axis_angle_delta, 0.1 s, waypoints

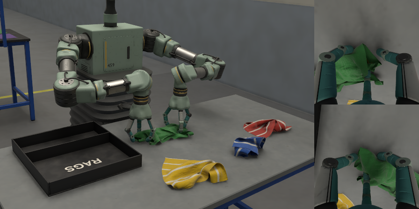R 447 -102 15, 0 1 -100, 0 100 1, 53, tips 0 -32 146, 32 18 146, -30 17 146. L 445 98 15, 0 -1 -100, -1 100 -1, 68, tips 0 34 146, 39 -20 147, -42 -21 147. Base. Camera 1580 -872 655, -75 56 -34, 59 81 4

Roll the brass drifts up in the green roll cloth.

right position: 0.1 0.3 -0.3; rotation: -0.71 -0.51 -0.48 0.4; gripper: 2.8; thumb: 0.0 0.6 0.0; index: -0.8 -0.4 0.0; middle: 0.7 -0.4 0.0
left position: -0.1 -0.4 -0.4; rotation: 0.78 0.60 -0.18 0.5; gripper: 0.2; thumb: 0.0 -2.5 -1.0; index: -3.6 1.8 -1.4; middle: 3.6 1.8 -1.4
base: 0.0 0.0 0.0
